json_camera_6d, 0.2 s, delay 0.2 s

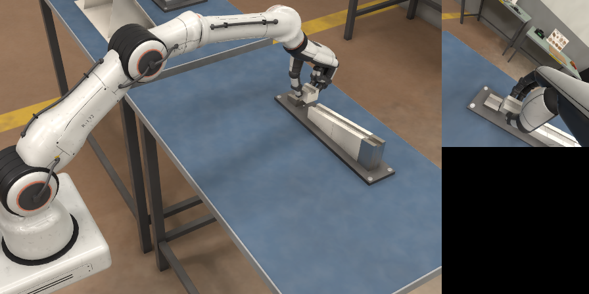R 251 -171 1655, -1 76 65, 86 -33 39, 34, tips 21 39 176, 34 94 178, 9 94 178, -14 61 80, -31 59 72. Base. Camera 1050, 0 -75 -66
{"arm": {"position": [0.251, -0.171, 1.655], "rotation": [-0.513, -0.566, 0.645, 0.858, -0.329, 0.394], "gripper": 0.034, "thumb": [0.021, 0.039, 0.176], "index": [0.034, 0.094, 0.178], "middle": [0.009, 0.094, 0.178], "ring": [-0.014, 0.061, 0.080], "little": [-0.031, 0.059, 0.072]}, "base": [0.000, 0.000, 0.000]}

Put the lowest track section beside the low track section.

{"arm": {"position": [0.253, -0.166, 1.672], "rotation": [-0.503, -0.570, 0.650, 0.864, -0.331, 0.379], "gripper": 0.019, "thumb": [0.023, 0.063, 0.169], "index": [0.032, 0.081, 0.174], "middle": [0.008, 0.082, 0.173], "ring": [-0.014, 0.062, 0.079], "little": [-0.030, 0.059, 0.073]}, "base": [0.000, 0.000, 0.000]}
